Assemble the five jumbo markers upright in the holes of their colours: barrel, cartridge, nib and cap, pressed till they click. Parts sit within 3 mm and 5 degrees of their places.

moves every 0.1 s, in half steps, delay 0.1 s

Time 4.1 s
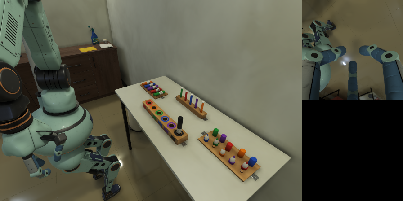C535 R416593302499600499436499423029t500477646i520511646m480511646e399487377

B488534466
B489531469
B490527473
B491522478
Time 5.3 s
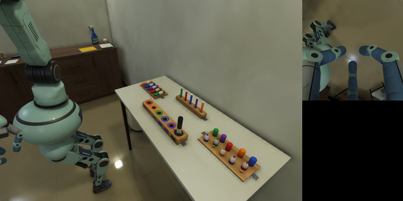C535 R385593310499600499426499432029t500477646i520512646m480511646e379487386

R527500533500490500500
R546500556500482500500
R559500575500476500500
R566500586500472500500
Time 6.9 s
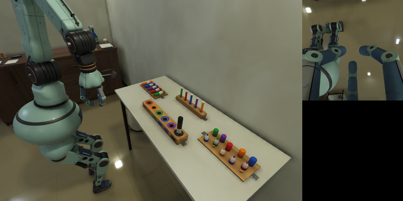C535 R440593379499600498493498400029t500477646i520512646m480511646e379483420

R571500587504472497500
R571500587502472500500
R573500589502472500500
R575500589502472500500
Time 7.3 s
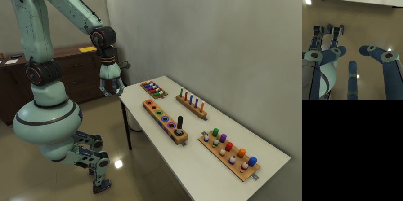C535 R455593398499600499514499401029t500477646i520512646m480511646e385484420

R573500589502472498500
R573500587502472498500
R573500587502472500500
R573500589502472500500
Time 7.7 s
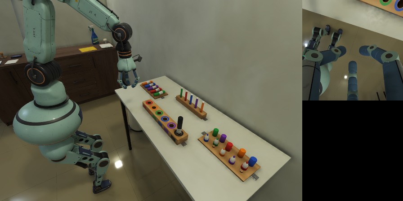C535 R470593417499600499534499406029t500477646i520512646m480511646e395487422

R573502589502472500500
R573508587502472500500
R572516585502472498500
R568532583502474498500
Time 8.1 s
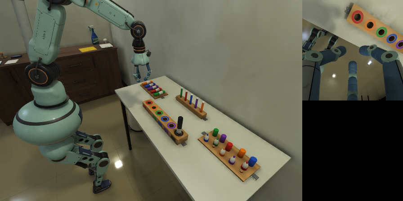C535 R486595436499600499553499415029t500477646i520512646m480511646e408494428

R563548576502476500500
R560560572502476500500
R560568572502476498500
R558568571502478498500
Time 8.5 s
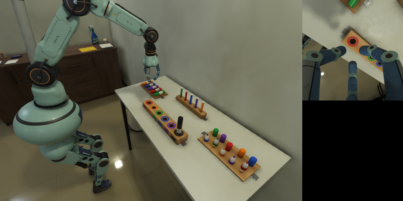C535 R497605451499600499566500425029t500477646i520512646m480511646e419503433

R558568571502476498500
R560568570502476498500
R560570570502478500500
R558570569502478500500
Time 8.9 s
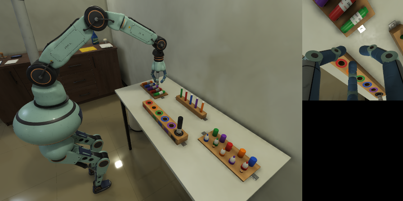C535 R509619466499600499578500437029t500477646i520512646m480511646e432519441

R555568565502478498500
R541554549502484498500
R526538531500490498500
R514520514
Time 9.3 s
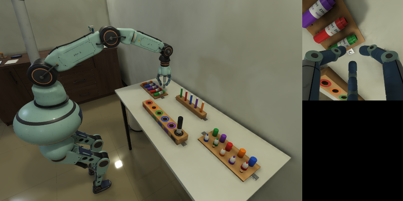C535 R519633479499600499586500449029t500477646i520512646m480511646e442543449

hold
R502500500502500500500
hold
hold
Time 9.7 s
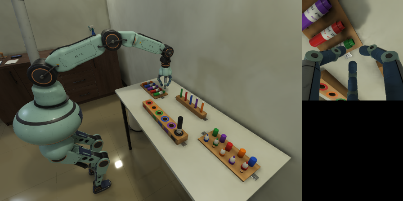C535 R520633480500600500586500450029t500477646i520512646m480511646e443545450

hold
hold
R492504499
R486506500
R486512502
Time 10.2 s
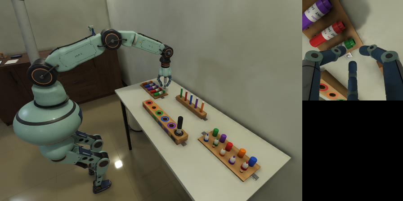C535 R519634480500600500586500450029t500477646i520512646m480511646e442543450

R494520503
R498532500
R500538500
R500540500
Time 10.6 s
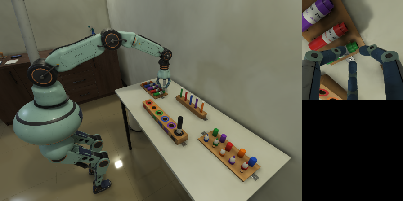C535 R518640480500600500586500450029t500477646i520512646m480511646e443545450

R500540500
R500530500
R500522500
R500510500
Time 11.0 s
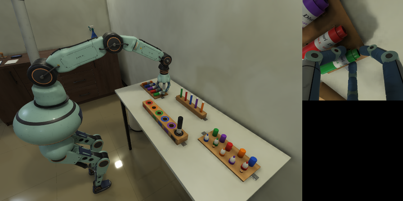C535 R518647480500600500586500450029t500477646i520512646m480511646e444549450

hold
Rt500504500i496498500m504498500
hold
Rt500502500
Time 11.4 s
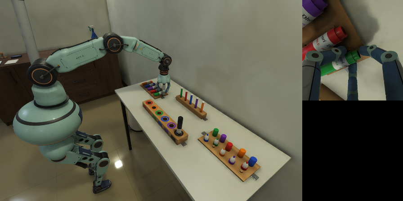C535 R518647480500600500586500450026t500479647i517510647m482511647e444549450

Rt500499500i496497500m499500500
Rt500504499i497498499m504497498
Rt500509497i493495496m509494496
Rt500511495i490495494m513492494
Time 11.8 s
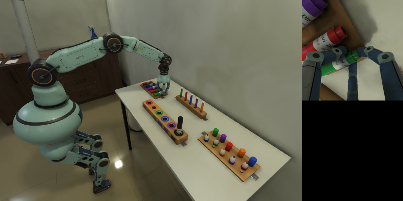C535 R518647480500600500586500450022t500480647i514508646m483511647e444549450

Rt500508496i494497496m510493495
R500500500t500508496m509492495
R500486500t500508497i495498498
R500468500500500498500i495498498m508492495
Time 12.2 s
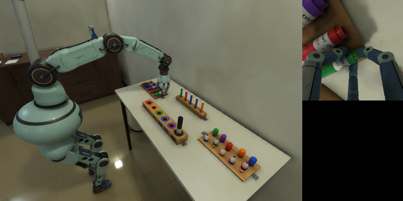C535 R518646480500600500586500450020t500481646i513507645m484511646e444549450

R499440494499500496500
R496422486499500490500
R492410471499502480500m509491495
R486414458500502470500
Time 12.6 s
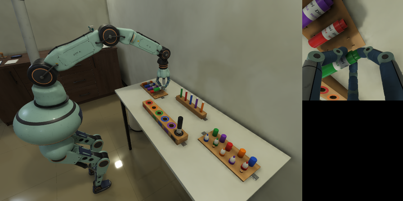C535 R517631477509600500586492449020t500481646i513508645m484511646e438532448

R485426452501502465500m508491496
R487444449503504463500m508490495
R487466447507504463500
R485486450509502464500t500509496i495498498m510490494
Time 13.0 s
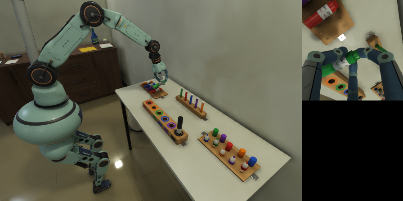C535 R515618466536593503580471447020t500480646i513508645m483511646e425511441

R487496449511502466500
R489500447515502466500
R488502445517500465500
R488502445520500467500
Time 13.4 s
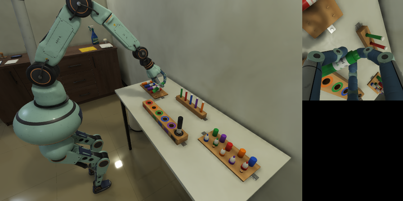C535 R513618455558581512570458442020t500481646i513508645m483511646e419503435

R488502443522498467500
R488502443522496469500
R490502443522496469500
R490502441522494469500
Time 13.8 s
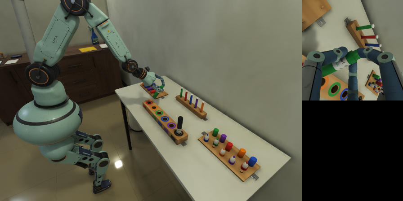C535 R511618443574562526561453436020t500481646i513508645m483511646e420503427

R490502439522494469500t500510495i494497497m511488493
R490500441522492469500t500511495i493497497m512487492
R490502441522492469500
R490502441522494467500
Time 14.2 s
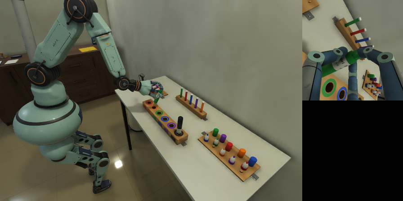C535 R509617431584539538554451432020t500481646i512508645m483510646e429511416

R492502441522494467500i494497497
R492502443520492467500
R492504443520492467500
R493504447518494467500
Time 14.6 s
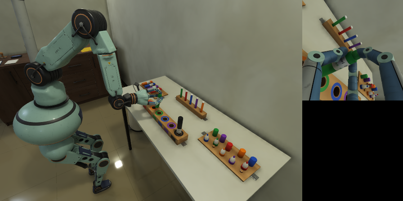C535 R507617420587515546547450427020t500481646i512507645m483510646e436521405

R494504458515496474500
R496502472510496483500
R498500488
R499500496501500496500i495497498
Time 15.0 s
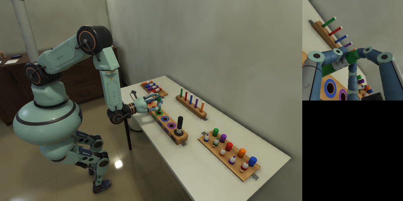C535 R505617412587497550542450424020t500481646i512507645m483510646e442534394

hold
hold
R500506502
R502514502
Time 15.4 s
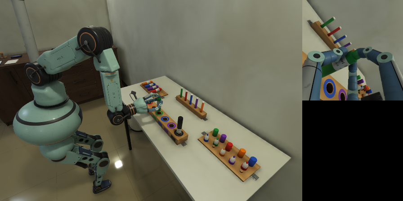C535 R505618412587496549541450424020t500481646i512507645m483510646e442535394

R505520503500500498500
R503522504
R501522504
R500520502
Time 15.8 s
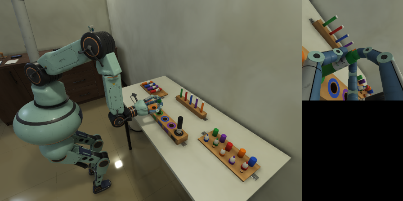C535 R506622413587495549540449424020t500481646i512507645m483510646e444539394

R502522500t499511495i496498498
R500528500498500500500
R500530500
R500528500
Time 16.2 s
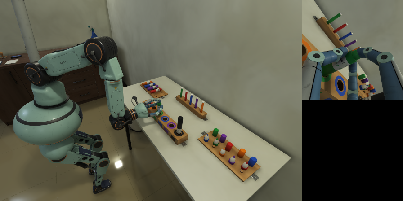C535 R506628413587495549540449424020t500481646i512507645m483510646e446544393

R500522500
R500516500
hold
Rt499512495i497498499
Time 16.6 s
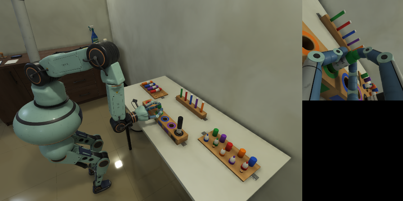C535 R506631413587495549540449424020t500481646i512507645m483510646e447548393

hold
hold
R500502500t500506497i499499499m506493496
Rt500500499i500500499m501500500
Rt500498500i502501500m498501500
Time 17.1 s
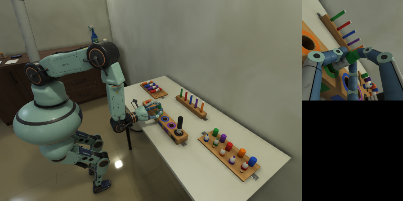C535 R506632413587495549540449424021t500480646i512508645m482511646e447548393

Rt500496500i504502500m496502500
Rt500496500i504502501
R500498500i503502500
R500486500t500499500i505503501
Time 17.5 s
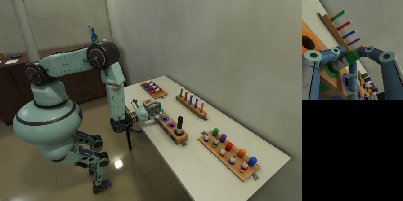C535 R506631413587495549540449424029t500475646i516510645m479512646e447548393

R500468500i503501501m500499500
R501442506498500502500t500504499i498498499m505497498
R500424514497502506500t500502500i501500501m502499500
R501430534492504515500t500503499i496498499m504498499
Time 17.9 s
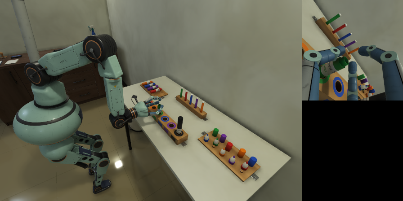C535 R506620414587498549541449425026t500478646i517510645m481511645e443535396

R503448550487504524500t500498501i502501501m498501501
R504472560482504531500t500500501i502501501m499501501
R505488564480506533500i503502501
R505496568480506533500
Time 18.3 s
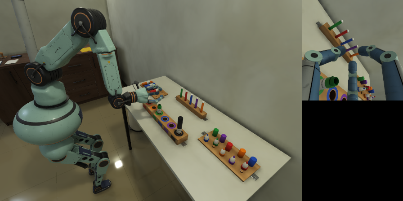C535 R507614426587521544549449429029t500477647i519511646m480511647e433516410

R505496568480506533500
R505498566478506533500
R505498566478506533500
R505498568478506533500
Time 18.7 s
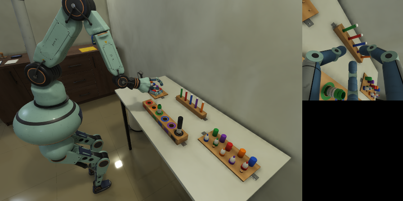C535 R508614441581548535557451434029t500478647i520511647m480512647e422504423

R505498568478506533500
R505498566478504533500
R507498566478504533500
R507498568478504533500
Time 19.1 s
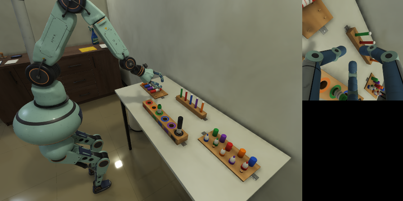C535 R510613455568570522566456440029t500478647i520511647m480512647e415500432

R507500564478502533500
R507502564479500535500
R507508564481500537500
R505524562485498536500
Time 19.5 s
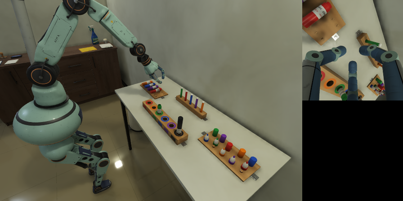C535 R511614468548587509575465445029t500478647i520511647m480512647e417504440

R506540562487498538500
R506558560489498538500
R508568557491496538500
R508574557495496537500
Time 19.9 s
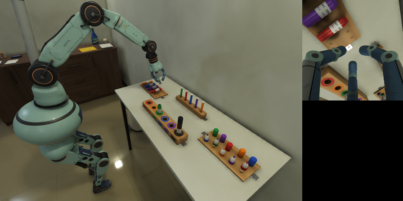C535 R511626481521598501584482449029t500478647i520511647m480512647e429520449

R509570553497498535500
R508556541498500527500
R504536526500500516500
R502518512501500508500
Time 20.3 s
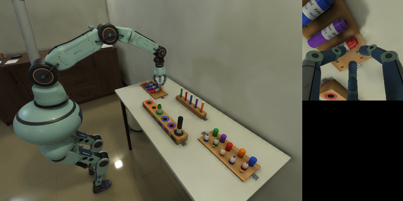C535 R512638490501600499586499450029t500478647i520511647m480512647e439541455

hold
hold
hold
hold
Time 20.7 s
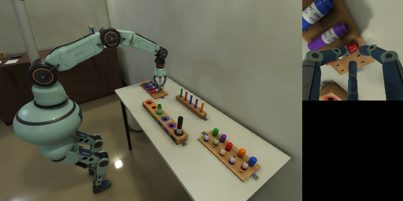C535 R512639490500600500586500450029t500478647i520511647m480512647e439543455

hold
R502498500
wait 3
R500508500
R500518502
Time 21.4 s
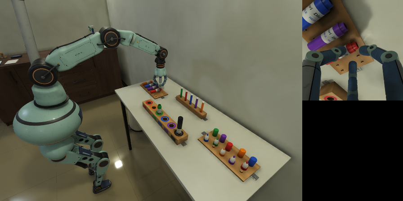C535 R512639490500600500586500450029t500478647i520511647m480512647e440543455

R500530502
R498534502
R498532500
R500522500
